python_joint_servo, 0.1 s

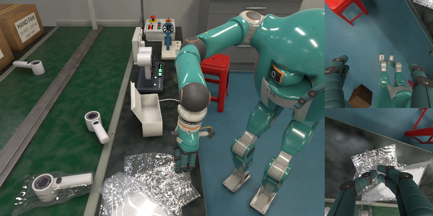R joints 112 34 -66 56 -103 88 161, 679 -63 88, 16 1 -99, 42 90 8, 0, tips 0 -12 146, 12 4 146, -12 3 148. L joints 133 78 -71 115 -62 101 -19, 418 182 275, 0 0 -100, 0 -100 0, 126, tips 0 75 145, 12 -74 147, -12 -74 147. Torso joints 362. Camera 997 194 637, -54 -56 -63, -72 69 0
right.servo_j([1.954, 0.587, -1.149, 0.977, -1.795, 1.533, 2.815])
right.gripper.move(0.000)
right.move_thumb(0.000, -0.012, 0.146)
right.move_index(0.012, 0.004, 0.146)
right.move_middle(-0.012, 0.003, 0.148)
left.servo_j([2.325, 1.355, -1.235, 2.014, -1.077, 1.765, -0.325])
left.gripper.move(0.126)
left.move_thumb(0.000, 0.075, 0.145)
left.move_index(0.012, -0.074, 0.147)
left.move_middle(-0.012, -0.074, 0.147)
torso.move(0.362)

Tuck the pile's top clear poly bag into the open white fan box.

right.servo_j([1.962, 0.599, -1.138, 1.006, -1.780, 1.555, 2.838])
right.move_thumb(0.000, -0.002, 0.142)
right.move_index(0.012, -0.001, 0.144)
right.move_middle(-0.012, -0.006, 0.144)
left.servo_j([2.325, 1.355, -1.235, 2.015, -1.076, 1.765, -0.324])
